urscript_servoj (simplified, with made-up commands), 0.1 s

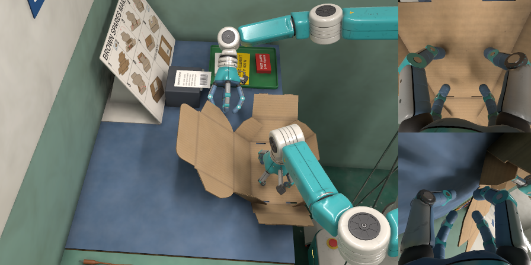R joints 74 33 -68 29 140 -76 -98, 627 -162 856, -1 81 -58, -7 58 81, 38, tips 0 -26 123, 26 0 123, 0 26 123, -25 0 123. L joints 76 29 -73 84 83 -72 -66, 479 23 803, 0 -24 -97, 70 70 -17, 76, tips 0 45 123, 45 0 123, 0 -44 123, -44 0 123. Torso joints 380. Base. Camera 641 736 1821, 5 -64 -77, -100 -7 0
right: servoj([1.2884, 0.5708, -1.1892, 0.5114, 2.4374, -1.3247, -1.7093])
right: rq_move(178)
right: set_thumb([0.000, -0.026, 0.123])
right: set_index([0.026, 0.000, 0.123])
right: set_middle([0.000, 0.026, 0.123])
right: set_ring([-0.025, 0.000, 0.123])
left: servoj([1.3278, 0.4993, -1.2795, 1.4618, 1.4533, -1.2592, -1.1515])
left: rq_move(102)
left: set_thumb([0.000, 0.045, 0.123])
left: set_index([0.045, 0.000, 0.123])
left: set_middle([0.000, -0.044, 0.123])
left: set_ring([-0.044, 0.000, 0.123])
set_torso([0.380])
set_base([0.000, 0.000, 0.0000])

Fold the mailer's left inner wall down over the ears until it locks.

right: servoj([1.2974, 0.5293, -1.1785, 0.4926, 2.4266, -1.3111, -1.6968])
left: servoj([1.3094, 0.4997, -1.2818, 1.4572, 1.4491, -1.2392, -1.1644])
left: rq_move(96)
left: set_thumb([0.000, 0.047, 0.123])
left: set_index([0.050, 0.000, 0.124])
left: set_ring([-0.045, 0.000, 0.123])
set_base([0.000, 0.000, -0.0001])
